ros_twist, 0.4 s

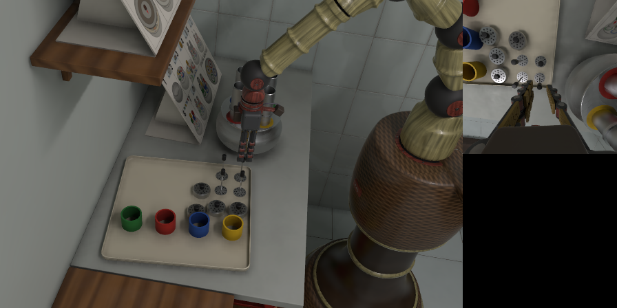R 584 -49 122, 0 0 -100, -9 -100 0, 31. Camera 883 1023 1168, -17 -70 -69, -98 15 9

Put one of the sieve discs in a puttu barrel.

twist: {linear: {x: 0.001, y: -0.001, z: -0.023}, angular: {x: 0.00, y: 0.01, z: 0.00}}
gripper: {position: 0.016}
